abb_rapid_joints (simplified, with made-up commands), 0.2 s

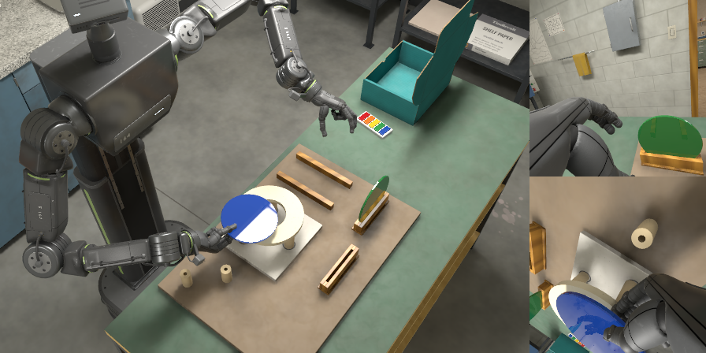R joints 6 32 -31 116 69 -55 136, 417 -10 986, 25 96 10, 3 10 -99, 0, tips 12 31 104, 18 44 104, 5 43 105, -9 36 47, -18 35 43. L joints 43 95 -67 130 11 -43 123, 476 369 1074, 48 -29 -83, -78 -58 -25, 61, tips 13 -2 105, 20 -76 105, 6 -76 105, -8 -34 55, -18 -33 50. Torso joints 831. Base. Camera 992 -566 2205, -40 48 -78, 78 62 -2
T_ROB_R: MoveAbsJ [6.5,32.1,-31.0,116.2,68.7,-55.4,136.0], v10, fine, tool0;
T_ROB_R: g_MoveTo 0.3;
T_ROB_R: Set_thumb [12.5,31.1,104.1];
T_ROB_R: Set_index [18.0,44.4,104.3];
T_ROB_R: Set_middle [4.9,43.5,105.0];
T_ROB_R: Set_ring [-8.6,35.8,47.1];
T_ROB_R: Set_little [-18.2,34.8,42.6];
T_ROB_L: MoveAbsJ [43.4,94.7,-67.1,129.8,10.9,-42.5,122.6], v10, fine, tool0;
T_ROB_L: g_MoveTo 61.3;
T_ROB_L: Set_thumb [12.8,-2.4,104.6];
T_ROB_L: Set_index [20.3,-76.4,105.4];
T_ROB_L: Set_middle [5.8,-76.2,104.9];
T_ROB_L: Set_ring [-8.3,-34.3,54.9];
T_ROB_L: Set_little [-18.0,-33.0,49.9];
Set_torso [831.0];
Set_base [0.0,0.0,0.0];

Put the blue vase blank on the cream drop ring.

T_ROB_R: MoveAbsJ [6.1,32.2,-31.0,115.7,69.3,-54.9,134.9], v20, fine, tool0;
T_ROB_R: Set_thumb [16.1,63.8,85.2];
T_ROB_R: Set_index [16.2,30.0,97.0];
T_ROB_R: Set_middle [3.4,27.9,95.7];
T_ROB_R: Set_ring [-8.8,36.0,47.1];
T_ROB_R: Set_little [-17.9,34.8,42.5];
T_ROB_L: g_MoveTo 61.2;
T_ROB_L: Set_thumb [12.8,-2.2,104.9];
T_ROB_L: Set_index [20.1,-76.7,105.3];
T_ROB_L: Set_middle [5.8,-76.4,104.9];
T_ROB_L: Set_ring [-8.3,-34.3,54.2];
T_ROB_L: Set_little [-17.8,-33.0,49.9];
